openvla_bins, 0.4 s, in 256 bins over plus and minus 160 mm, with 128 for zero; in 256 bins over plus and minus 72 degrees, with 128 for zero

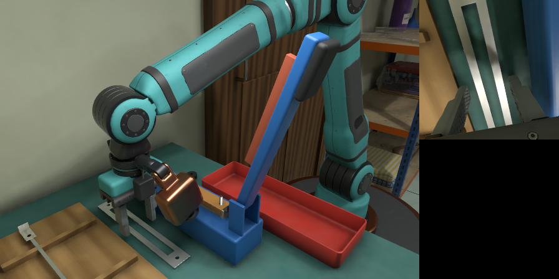R -140 159 632, 1 90 44, 68 -32 66, 51. Camera 442, 0 -90 -43

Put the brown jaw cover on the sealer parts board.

123 62 122 128 128 128 119
